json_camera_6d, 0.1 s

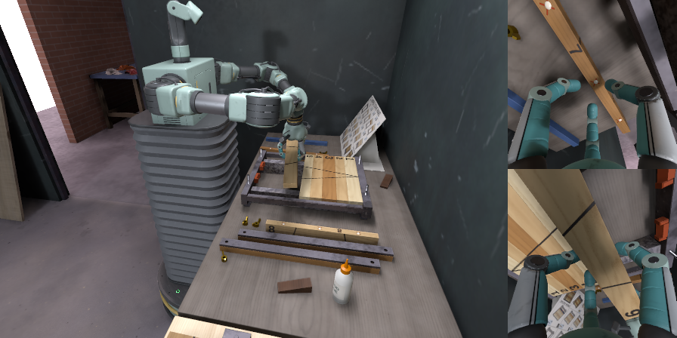R 171 -58 1154, 11 80 59, -39 -51 76, 47, tips 0 -27 144, 40 21 147, -20 6 143. L 202 -126 1446, 3 88 47, -35 45 -82, 43, tips 0 30 146, 25 -15 146, -26 -15 146. Base. Camera 663, -3 -88 -48
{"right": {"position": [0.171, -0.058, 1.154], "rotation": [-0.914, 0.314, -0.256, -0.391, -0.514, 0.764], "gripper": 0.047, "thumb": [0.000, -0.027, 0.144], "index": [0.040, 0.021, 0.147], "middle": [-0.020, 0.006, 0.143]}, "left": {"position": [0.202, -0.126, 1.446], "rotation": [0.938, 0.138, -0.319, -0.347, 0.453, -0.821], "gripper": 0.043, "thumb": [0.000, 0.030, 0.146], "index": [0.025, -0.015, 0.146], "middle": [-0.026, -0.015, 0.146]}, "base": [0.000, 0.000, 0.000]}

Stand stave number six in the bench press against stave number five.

{"right": {"position": [0.172, -0.042, 1.162], "rotation": [-0.944, 0.148, -0.296, -0.331, -0.475, 0.816], "gripper": 0.032, "thumb": [0.000, -0.020, 0.141], "index": [0.010, 0.004, 0.137], "middle": [-0.005, 0.012, 0.138]}, "left": {"position": [0.202, -0.126, 1.445], "rotation": [0.937, 0.138, -0.320, -0.347, 0.452, -0.822], "gripper": 0.043, "thumb": [0.000, 0.030, 0.146], "index": [0.025, -0.015, 0.146], "middle": [-0.026, -0.015, 0.146]}, "base": [0.000, 0.000, 0.000]}
